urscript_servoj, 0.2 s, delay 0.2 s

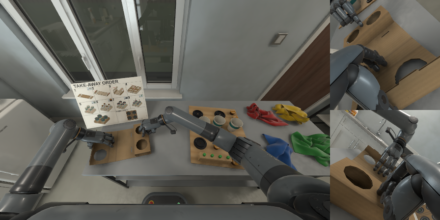R joints 39 24 -54 85 106 -52 -71, 458 129 53, -11 48 -87, -19 85 49, 0, tips 23 44 81, 24 49 124, 6 44 75, -13 40 67. L joints -10 43 7 106 79 -86 -74, 399 371 22, -1 1 -100, -21 98 1, 95, tips 17 12 122, 28 -98 125, 6 -99 124, -17 -99 121. Torso joints 741. Base. Head 0 49. Camera 124 -1 654, 66 0 -75, 0 -100 0
servoj([0.6860, 0.4249, -0.9397, 1.4827, 1.8455, -0.9011, -1.2353]) # right
rq_move(255) # right
set_thumb([0.023, 0.044, 0.081]) # right
set_index([0.024, 0.049, 0.124]) # right
set_middle([0.006, 0.044, 0.075]) # right
set_ring([-0.013, 0.040, 0.067]) # right
servoj([-0.1820, 0.7497, 0.1171, 1.8510, 1.3806, -1.5080, -1.2859]) # left
rq_move(4) # left
set_thumb([0.017, 0.012, 0.122]) # left
set_index([0.028, -0.098, 0.125]) # left
set_middle([0.006, -0.099, 0.124]) # left
set_ring([-0.017, -0.099, 0.121]) # left
set_torso([0.741])
set_base([0.000, 0.000, 0.0000])
set_head([0.0008, 0.8493])

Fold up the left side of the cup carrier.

servoj([0.6851, 0.4057, -0.9503, 1.4446, 1.8378, -0.9010, -1.2555]) # right
set_thumb([0.024, 0.043, 0.080]) # right
set_index([0.024, 0.052, 0.125]) # right
set_middle([0.006, 0.044, 0.076]) # right
servoj([-0.1301, 0.8213, -0.0627, 1.9897, 1.1113, -1.5249, -1.0368]) # left
rq_move(48) # left
set_thumb([0.017, -0.003, 0.125]) # left
set_middle([0.006, -0.100, 0.124]) # left
set_torso([0.740])
set_base([0.000, 0.000, -0.0004])
set_head([-0.0006, 0.8497])
